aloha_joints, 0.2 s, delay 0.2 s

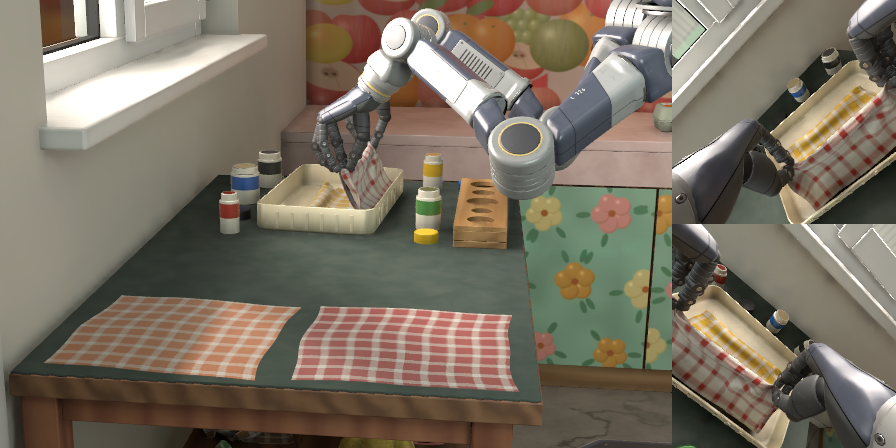R joints -47 55 46 90 -36 -88 -13, 575 -80 887, 0 0 -100, 100 3 0, 0, tips 16 33 123, 21 48 125, 4 46 125, -13 47 121, -28 49 110. L joints 28 63 -59 88 39 -84 29, 592 112 886, 0 0 -100, -98 21 0, 5, tips 14 -35 123, 21 -48 125, 4 -63 124, -13 -49 122, -28 -51 109. Torso joints 478. Base. Camera 368 1930 1278, 12 -96 -26, -99 -13 0
[0.487, 1.104, -1.033, 1.530, 0.685, -1.464, 0.512, 0.05, 0.014, -0.035, 0.123, 0.021, -0.048, 0.125, 0.004, -0.063, 0.124, -0.013, -0.049, 0.122, -0.028, -0.051, 0.109, -0.822, 0.954, 0.805, 1.575, -0.634, -1.544, -0.226, 0.00, 0.016, 0.033, 0.123, 0.021, 0.048, 0.125, 0.004, 0.046, 0.125, -0.013, 0.047, 0.121, -0.028, 0.049, 0.110, 0.478, 0.000, 0.000, 0.000]

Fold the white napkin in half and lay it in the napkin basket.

[0.437, 1.115, -1.027, 1.400, 0.692, -1.408, 0.469, 0.00, 0.016, -0.045, 0.120, 0.020, -0.039, 0.122, 0.004, -0.063, 0.124, -0.013, -0.049, 0.122, -0.028, -0.052, 0.109, -0.772, 0.977, 0.819, 1.460, -0.629, -1.485, -0.218, 0.00, 0.016, 0.045, 0.120, 0.020, 0.040, 0.122, 0.004, 0.043, 0.123, -0.013, 0.048, 0.121, -0.028, 0.048, 0.110, 0.477, 0.000, 0.000, 0.000]
